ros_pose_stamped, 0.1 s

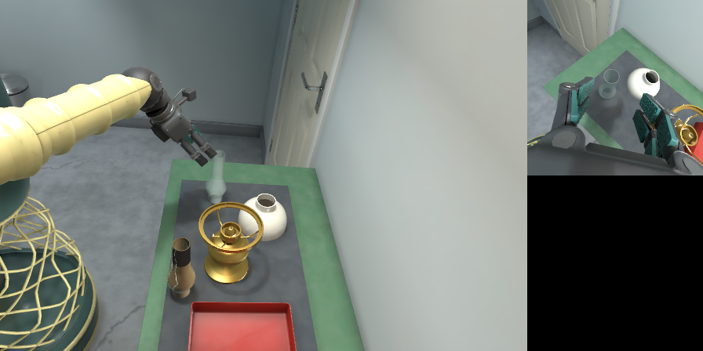R 675 -41 235, 52 30 -80, 49 -87 -1, 76. Camera 722 -822 809, 13 76 -64, 99 -5 14
pose: {position: {x: 0.6749, y: -0.0412, z: 0.2349}, orientation: {x: -0.919, y: -0.237, z: -0.303, w: 0.084}}
gripper: {position: 0.0757}

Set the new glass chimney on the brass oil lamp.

pose: {position: {x: 0.6766, y: -0.0267, z: 0.2247}, orientation: {x: -0.919, y: -0.232, z: -0.307, w: 0.085}}
